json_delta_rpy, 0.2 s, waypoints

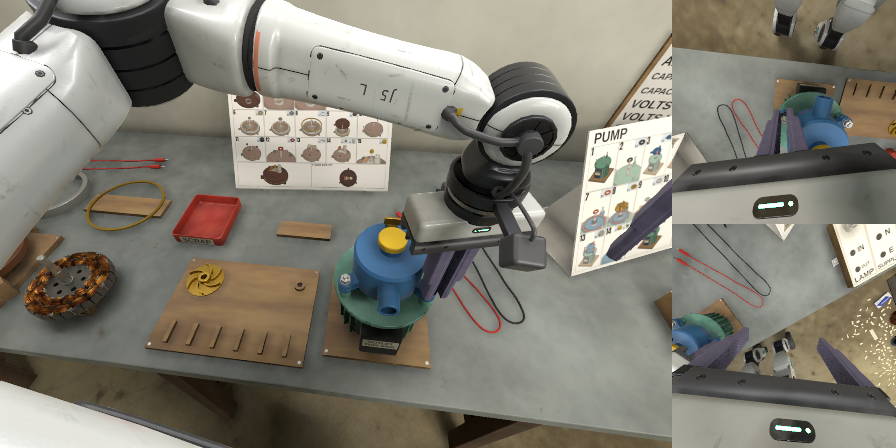R 380 -280 307, 0 0 -100, -50 -86 0, 128. L 393 -57 185, 0 0 -100, -39 92 0, 12. Base. Head 15 48. Camera 146 21 560, 65 17 -74, 26 -97 0

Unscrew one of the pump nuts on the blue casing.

{"right": {"position": {"x": -0.8, "y": -0.1, "z": 0.2}, "rotation": {"roll": 0.5, "pitch": -0.1, "yaw": 0.1}}, "left": {"position": {"x": 5.9, "y": -5.9, "z": 0.1}, "rotation": {"roll": -0.1, "pitch": 0.1, "yaw": 50.9}, "grip": 0.00}, "head": {"pan": 0.1, "tilt": -0.1}}
